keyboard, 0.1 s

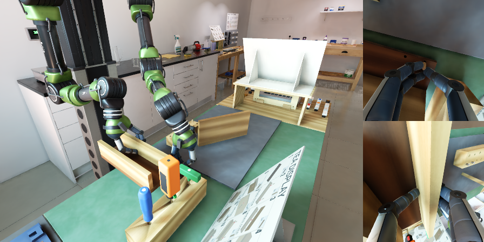R -171 417 592, 46 88 13, 56 -40 73, 13, tips 0 -16 146, 12 14 147, -12 15 147. L -1 478 569, -6 100 6, 86 8 -50, 0, tips 0 8 145, 12 -9 147, -12 -3 145. Base. Camera 534, -1 46 89, 100 1 0

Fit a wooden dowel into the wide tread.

R> x13 L> f3
